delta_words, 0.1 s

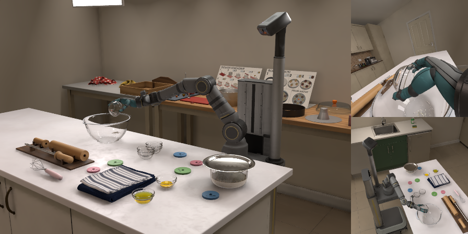R -320 440 2003, -65 38 -66, -75 -24 61, 71, tips 16 -2 105, 19 80 105, 2 82 105. Base. Camera 614, 0 24 97, 100 2 0

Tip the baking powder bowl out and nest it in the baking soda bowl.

R left 4 down 1 near 6 tipaway 10 ccw 5 tipright 6 close 15t499516501i499491501m501490500 B500500500
